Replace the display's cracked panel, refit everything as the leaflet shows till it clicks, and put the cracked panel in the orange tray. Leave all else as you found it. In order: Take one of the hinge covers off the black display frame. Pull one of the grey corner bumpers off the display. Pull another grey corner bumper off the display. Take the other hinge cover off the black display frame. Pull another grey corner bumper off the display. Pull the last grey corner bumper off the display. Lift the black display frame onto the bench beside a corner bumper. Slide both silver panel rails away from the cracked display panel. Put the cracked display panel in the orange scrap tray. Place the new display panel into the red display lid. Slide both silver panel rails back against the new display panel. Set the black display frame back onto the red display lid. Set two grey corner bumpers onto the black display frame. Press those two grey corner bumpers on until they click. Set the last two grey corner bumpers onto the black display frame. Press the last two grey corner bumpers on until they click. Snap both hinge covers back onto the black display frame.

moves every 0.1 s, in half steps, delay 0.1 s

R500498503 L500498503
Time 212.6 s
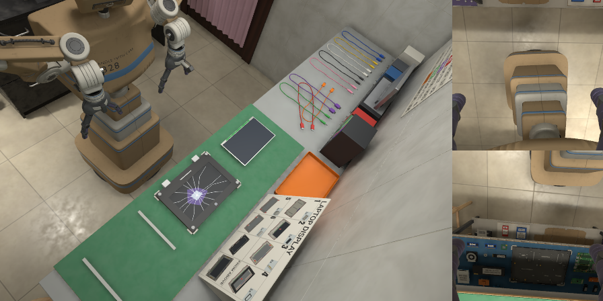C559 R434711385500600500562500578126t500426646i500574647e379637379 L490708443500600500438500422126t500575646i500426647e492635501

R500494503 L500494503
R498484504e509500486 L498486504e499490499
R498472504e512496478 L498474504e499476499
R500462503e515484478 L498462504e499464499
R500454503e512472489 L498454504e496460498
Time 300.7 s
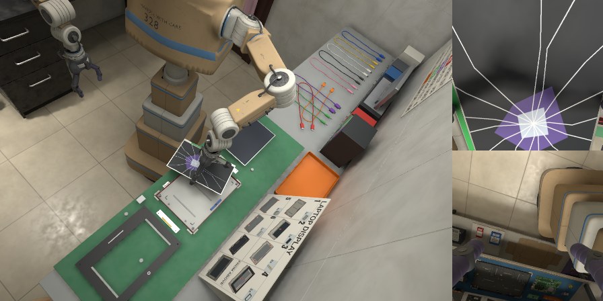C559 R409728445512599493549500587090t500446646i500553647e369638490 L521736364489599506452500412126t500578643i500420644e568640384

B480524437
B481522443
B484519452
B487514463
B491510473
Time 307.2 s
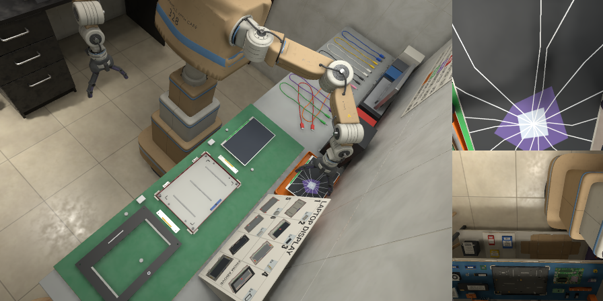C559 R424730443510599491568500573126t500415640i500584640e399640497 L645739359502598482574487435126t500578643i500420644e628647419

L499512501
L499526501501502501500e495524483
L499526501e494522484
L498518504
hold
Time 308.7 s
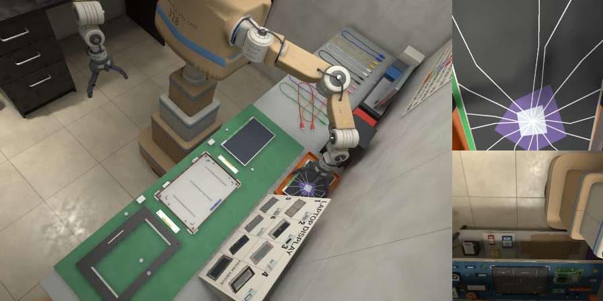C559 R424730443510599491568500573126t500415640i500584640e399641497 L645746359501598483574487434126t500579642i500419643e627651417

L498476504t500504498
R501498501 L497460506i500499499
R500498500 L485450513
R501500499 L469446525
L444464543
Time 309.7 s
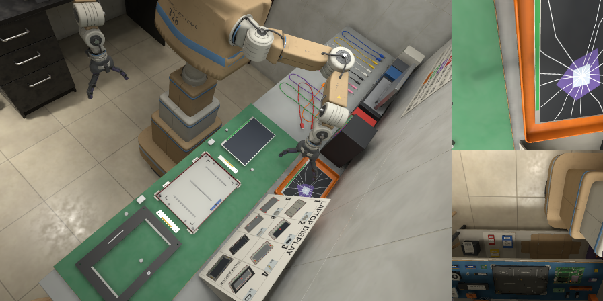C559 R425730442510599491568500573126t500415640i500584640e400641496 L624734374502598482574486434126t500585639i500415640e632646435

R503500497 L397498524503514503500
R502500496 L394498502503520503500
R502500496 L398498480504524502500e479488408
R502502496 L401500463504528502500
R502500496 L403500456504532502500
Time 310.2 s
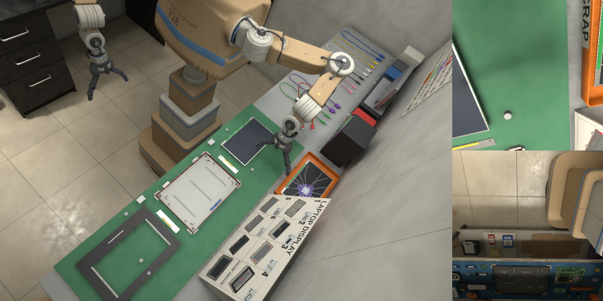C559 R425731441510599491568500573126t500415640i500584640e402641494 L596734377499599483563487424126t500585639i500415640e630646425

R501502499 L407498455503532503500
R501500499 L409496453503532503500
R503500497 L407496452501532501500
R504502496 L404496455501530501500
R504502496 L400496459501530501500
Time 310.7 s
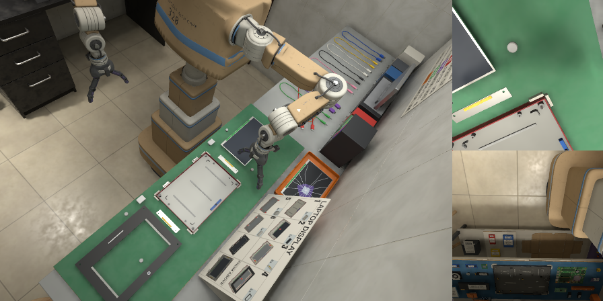C559 R426732439510599491568500573126t500415640i500584640e403642493 L570735363494599488538491408126t500585639i500415640e616648399

R502502496 L399496470503530500500
R502500496 L398496480501530501500
R503500497 L397496494501528501500
R503500497 L392496504500528500500
R502502496 L396498511500526500500e413504461
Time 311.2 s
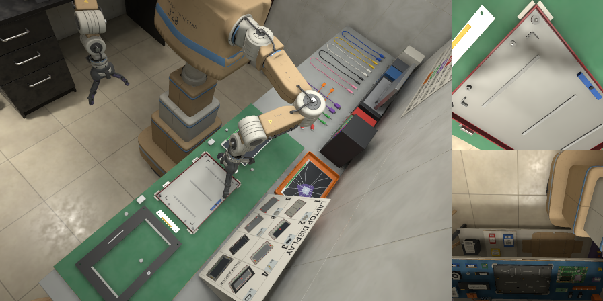C559 R426733437510599491568500573126t500415640i500584640e404642491 L542735355490599493510494401126t500585639i500415640e595651382

R502500496 L395498515501526501500e405500464
R503500497 L398496522501526501500e408496473
R503500497497500500500 L397496532501526501500e406486480
R501500499 L400496539501526501500e406488486
R501500499 L406496545501526501500e410494493
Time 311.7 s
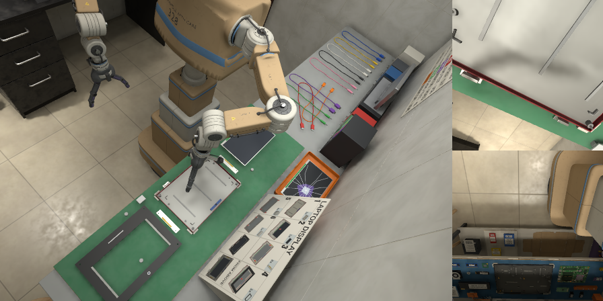C559 R427734435510599490568500573126t500415640i500584640e405643490 L513735360489599497485496401126t500585639i500415640e570650373

R503500497 L407496549501524501500e411498500
L405498554501524501500e402488505
R503500500 L411498557503524500500
R501500499 L409496564501524501500
L417498570501524501500
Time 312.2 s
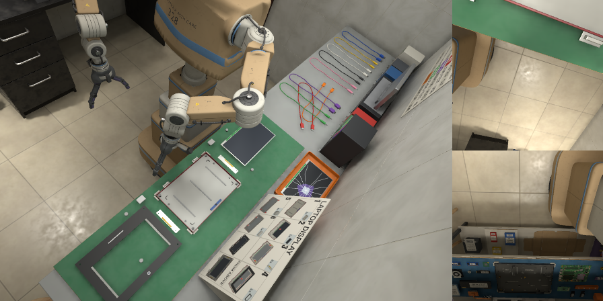C559 R427735433510599490568500573126t500415640i500584640e406644489 L487735373489599502463498407126t500585639i500415640e545647374

R503498500 L424496574501524501500
R503498500 L428496582501524501500
R503498500 L431498585501522501500
R501498501 L432498583503522500500
R501498501 L434496579503522500500
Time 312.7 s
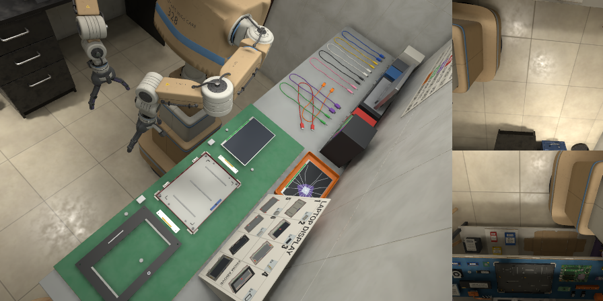C559 R427735433510599490568500573126t500415640i500584640e407644488 L466735393489599506443499418126t500585639i500415640e524649382

R501500499 L445496567501518501500
L461498549500512503500
L483498526501506501500
L498498510
hold
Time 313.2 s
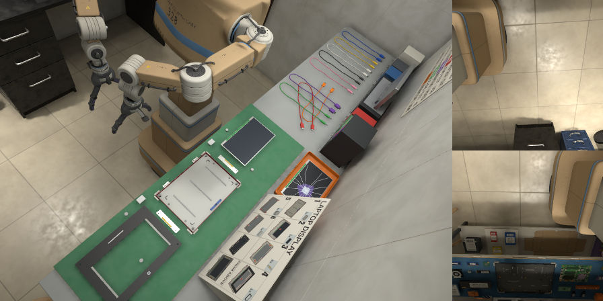C559 R427736432510599490568500573126t500415640i500584640e408644487 L453735408490599509432500427126t500585639i500415640e510649392

hold
hold
hold
hold
L506496503
hold
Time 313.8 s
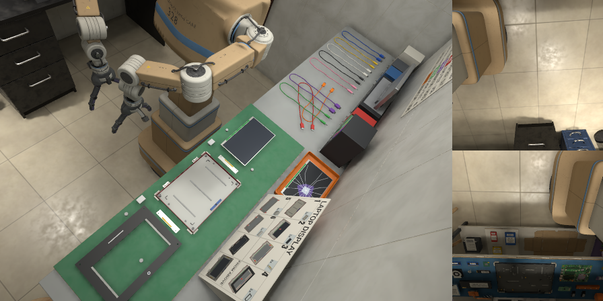C559 R427736432510599490568500573126t500415640i500584640e408644487 L453735408490599510432500427126t500585639i500415640e510649392

hold
hold
B500500502
B500498508
B500496519
B501493531
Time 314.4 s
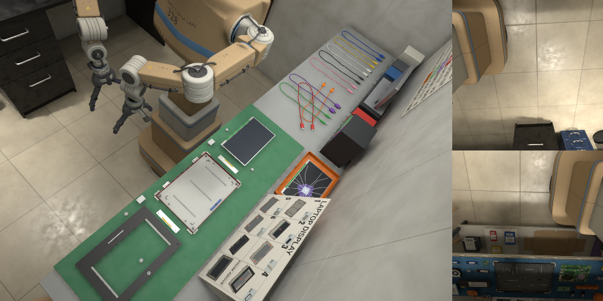C559 R428736431510599490567500574126t500415640i500584640e407644487 L455735408490599509433500426126t500585639i500415640e511649392

B502491541
L501498501 B502489550
B502487558
B503485566
B503485571
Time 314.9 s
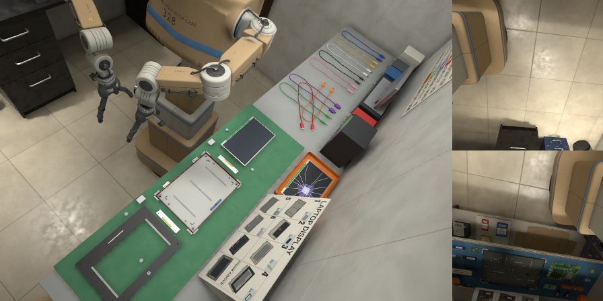C559 R437736420512599492552500585126t500415640i500584640e406644472 L467735402488599507448500415126t500585639i500415640e524649396

B503484576
B503483577
B503483577
B504483578
B504483575
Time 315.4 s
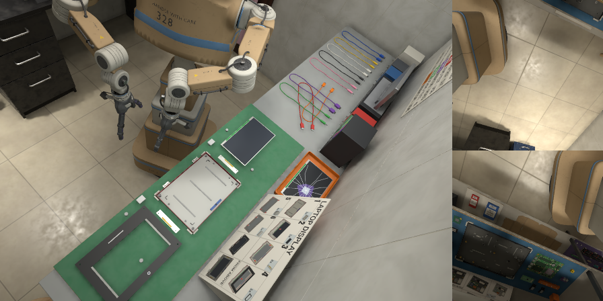C559 R454735406514599496525500597126t500415640i500584640e410644447 L488735397487599504475500403126t500585639i500415640e545649407

B503484570
B502486565
B502487559
B502489551
B502491541
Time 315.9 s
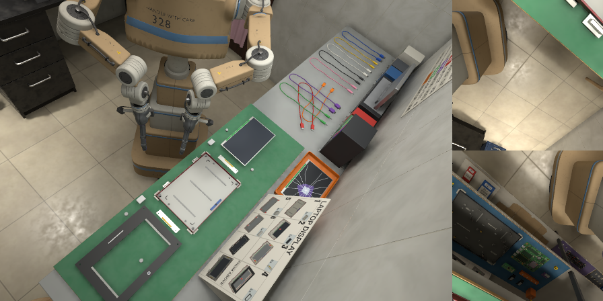C559 R471735398514599499501500600126t500415640i500584640e418644427 L506735398486599500499500400126t500585639i500415640e559649423

B501493531
B500495520
B500498509
B502500507
B504500514
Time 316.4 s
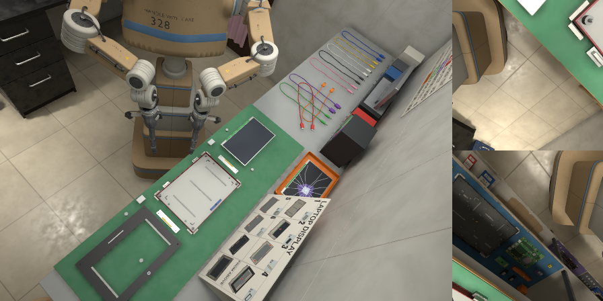C559 R478735396514599501492501600126t500415640i500584640e424644419 L513735400486599499508500400126t500585639i500415640e564649430

B506500525
B509500536
B512501547
B514501556
B516501563
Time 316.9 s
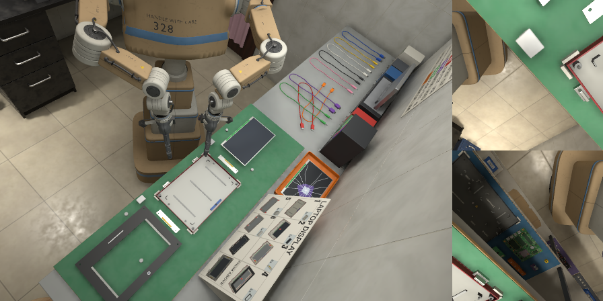C559 R492736391514599503479500598126t500415640i500584640e434644409 L527735399487599497521500402126t500585639i500415640e572649435

B518501570
B519501575
B519501576
B519501578
B519502577
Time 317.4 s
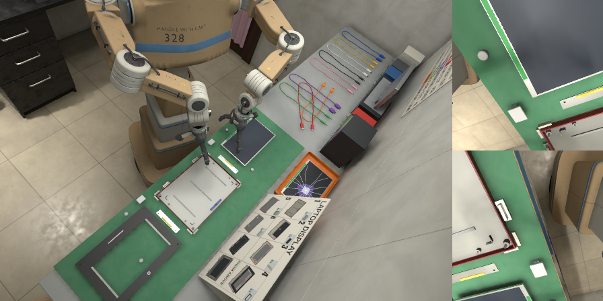C559 R525736387513599506453500589126t500415640i500584640e462644388 L556735404488599494547500412126t500585639i500415640e589649450

B519502575
B518501571
B516501564
B513501555
B512500548
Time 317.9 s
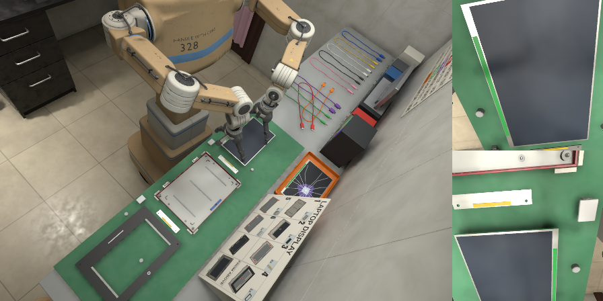C559 R556736392511599509432500573126t500415640i500584640e496644377 L581735416490599491568500427126t500585639i500415640e602649470

B509500536
B506500526
B504500515
hold
hold
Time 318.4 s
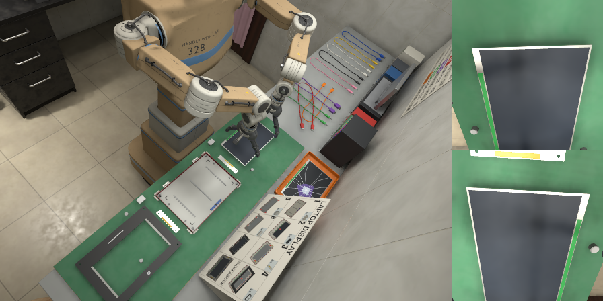C559 R567735396510599510424500566126t500415640i500584640e513644374 L590735423491599490576500435126t500585639i500415640e605649480

hold
R497516497 L499516496 B500500500
R497536494500502500500 L500536492500502500500
R499544493 L500544492
R497540494 L499540496
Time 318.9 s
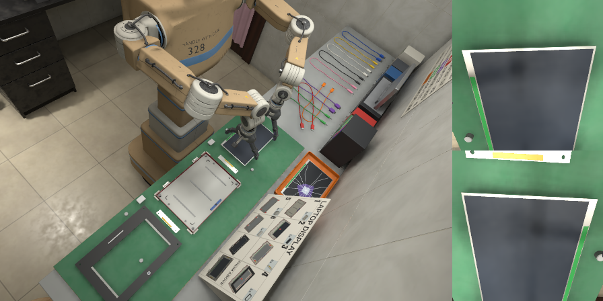C559 R567741395509599511425500566126t500415640i500584640e513647374 L590741422490599490575501434126t500585639i500415640e604652479

R496528498 L496528498
R497518503 L497518503
R497510503 L500508503
hold
L497498503
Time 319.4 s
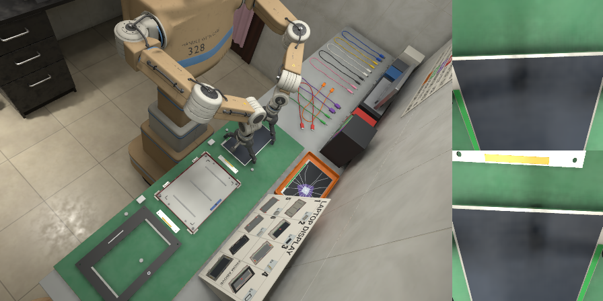C559 R567747394510599511425500566126t500415640i500584640e514652375 L590747421491599490575500434126t500585639i500415640e602656477

hold
Rt500508504i500495503 Lt500495503i500505503
hold
Lt500496503i500505503
Ri500501500 Lt500497502i500504503
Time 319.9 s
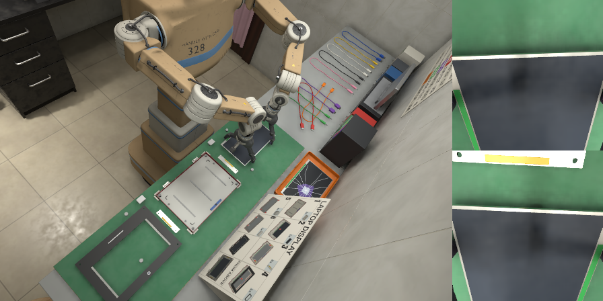C559 R567747394510599510425500566126t500422644i500581642e514652375 L590747421491599490575500434126t500581642i500419642e602657478

Rt500496498i500499500 Li500504503
Rt500499500i500494503 Lt500497502i500505503
Rt500505502i500487505 Lt500500499i500503501
Rt500509503i500485506 Lt500497501i500508503
Ri500486505 L499498501t500493503i500513505
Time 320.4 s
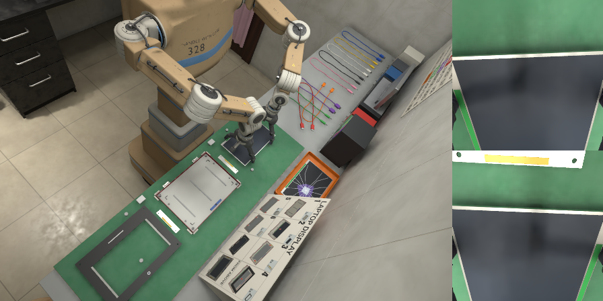C559 R567747395510599511425500566126t500422644i500579643e514652375 L590747421491599490575500434126t500580643i500422644e602657478

Rt500507503i500486505 Lt500491504i500514505
R499496501 L499496501t500489504i500516505
R499486501t500507503 L499486501t500489504
R499472501 L499474501
R497462503 L497464503i500515505
R497460503 L498460504
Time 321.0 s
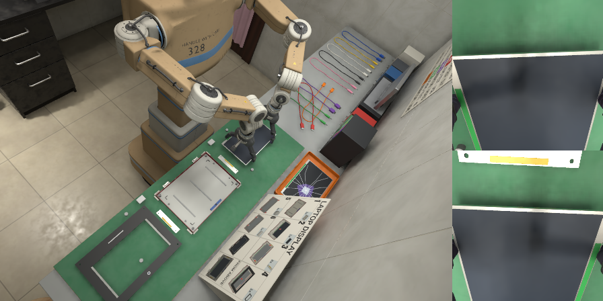C559 R567744394510599510425500566126t500422644i500578644e513650375 L590744421491599490575500434126t500579643i500423645e602655478

R497472503 L497474503
hold
R499496501
hold
hold
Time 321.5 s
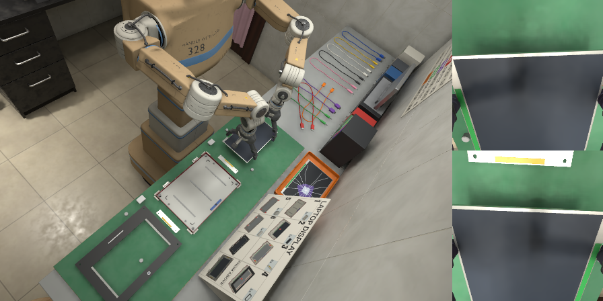C559 R567740394510599510425500566126t500422644i500578644e513647374 L590740421491599490575500434126t500579643i500423645e603652478

B500494500
B500484500
L494496500 B500473500
B501463499
B501455499
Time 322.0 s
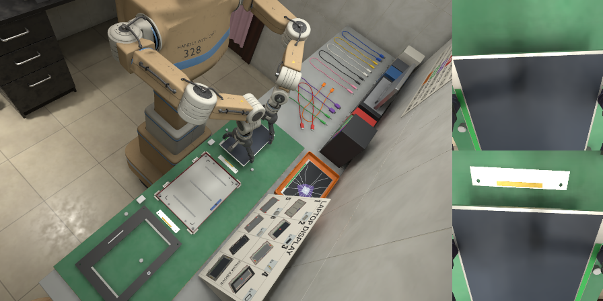C559 R562739388509599510425500566126t500422644i500578644e508647369 L585740415490599490575500434126t500579643i500423645e599652473

B501447499
L497496503500502500500 B501441499
B501437499
B500434499
B500434499
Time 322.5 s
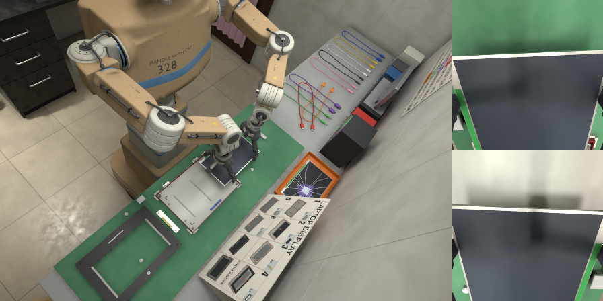C559 R541740364510599510425500567126t500422644i500578644e489647346 L564739390490599490575500433126t500579643i500423645e580652450

B501435499
B501441498
B501445499
L500498506 B500453499
B500462499
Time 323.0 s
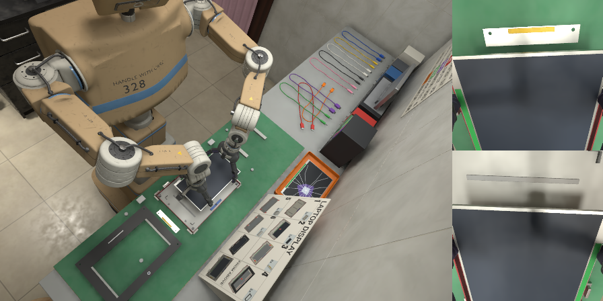C559 R519740339510599511426500567126t500422644i500578644e467647321 L543739365491599490574500433126t500579643i500423645e558652424

B500471499
B500484500
hold
hold
hold
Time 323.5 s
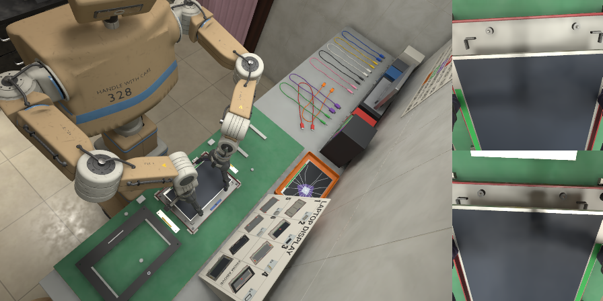C559 R513740331510599510426500567126t500422644i500578644e458647311 L536740357490599490574500433126t500579643i500423645e550652415

Li500514505
hold
hold
hold
R507506502 L507508502
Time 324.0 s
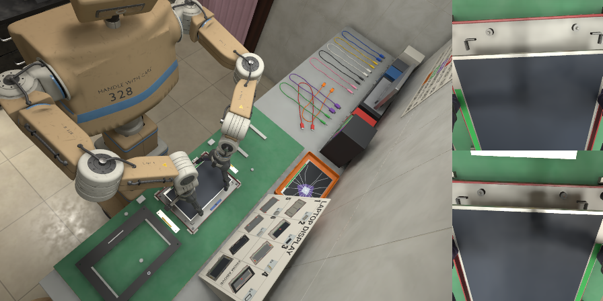C559 R513740331510599510426500567126t500422644i500578644e458647311 L536740357490599490574500433126t500579643i500423645e550652415

R514518498 L514518501500500500500
R510522499 L508522500
R501520501 L501520501
R499512501 L497510503
L497500503
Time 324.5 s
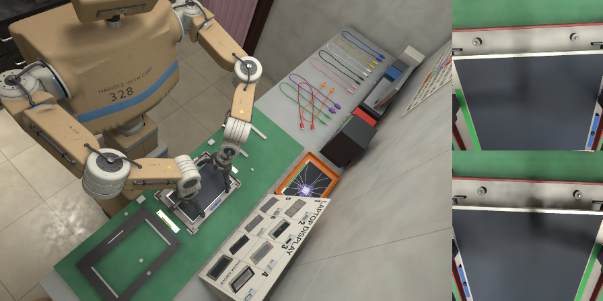C559 R515745331509599511426500567126t500422644i500578644e460651314 L538745357490599490574501433126t500579643i500423645e549655414

Lt500489505
hold
hold
R497500500 L499500501
R497502500 L499504501
R497504503 L497506503
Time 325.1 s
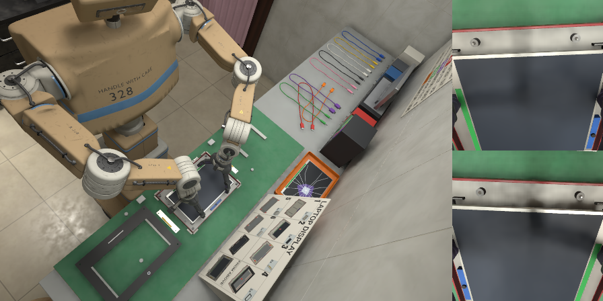C559 R515746331510599511426500567126t500422644i500578644e460651314 L538746357490599490574500433126t500579644i500423645e549655414

R497504503 L497504503
hold
R499498501
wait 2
R499498501t500506503i500491504 L497500503t500491503i500510504
Rt500502501i500497501 Lt500497501i500503501
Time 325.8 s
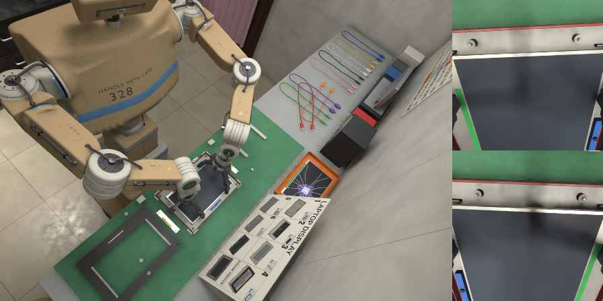C559 R515747331510599511426500567126t500422644i500578644e460652314 L538747357491599490574500433126t500579644i500423645e548656414

R497498503t500499499i500501499 Lt500501499i500499499
R497496503t500497498i500502498 L498496504t500503498i500497498
Lt500505497i500496497
R497490500t500496498i500501500 L500490503t500504498
R496472501t500498499i500500501 L499472501t500502499i500498499
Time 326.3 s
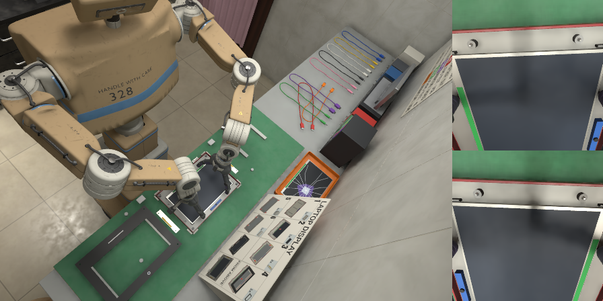C559 R515747331510599510426500567126t500420642i500580642e460652314 L538747357490599490574500433126t500582642i500420643e548656414

R493454498i500500501 L501454507t500499500
R475454479496500504500 L517452528504500496500
R457464458493500507500i500501500 L536464548507500493500e523466519
R440476441491500511500 L552478566510498491500e527464530
R434492436490498512500 L556492573512498489500
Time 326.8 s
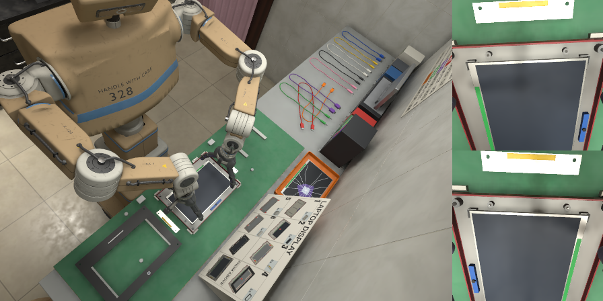C559 R510738326508599507426501567126t500418641i500581643e457645310 L543738362493599492574500433126t500582641i500418642e552650418

R440498443490500509500 L549496563510498491500
R455498460493500507500 L536498548507500493500e515488519
R475496479497500506500 L517498528
L504498510
R499498501499500501500
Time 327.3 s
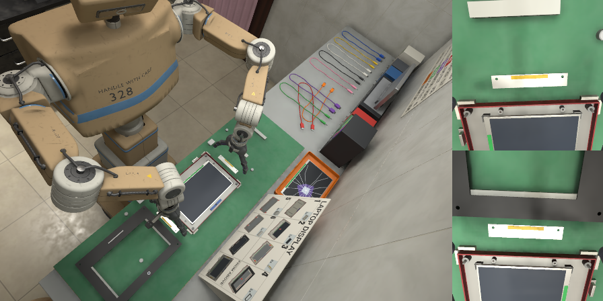C559 R498737313501600501425500567126t500418641i500582643e450643303 L554737376500600499575499434126t500582641i500418642e558645426

hold
R497498503
hold
hold
L497496500
hold
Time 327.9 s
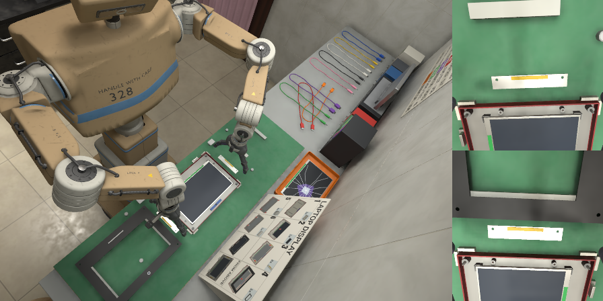C559 R498737313500600500425500567126t500418641i500582643e450643304 L554737376500600500575500434126t500582641i500418642e558645426

hold
L497498503
hold
Lt500499501i500501501
Lt500497502i500503502
Lt500495503i500505503
Lt500494504i500507504
Lt500495503
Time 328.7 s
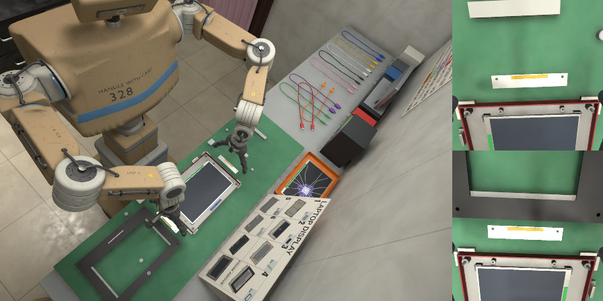C559 R498737313500600500425500567126t500418641i500582643e450643304 L554737376500600500575500434126t500580643i500420644e558645425

hold
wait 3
Rt500501501i500499500
Rt500503502i500497501
Rt500505503i500495502
Rt500506503i500494503
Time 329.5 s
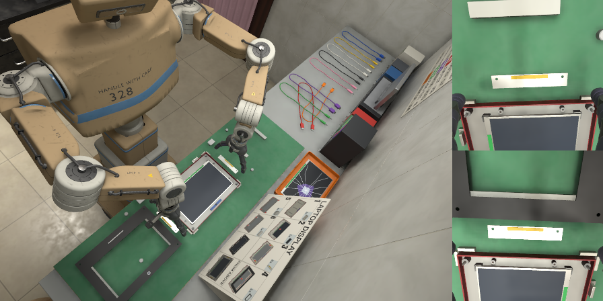C559 R498737313500600500425500567126t500419642i500580643e450643304 L554737376500600499575500434126t500575646i500426647e558645425

Rt500505503i500495503
hold
hold
hold
hold
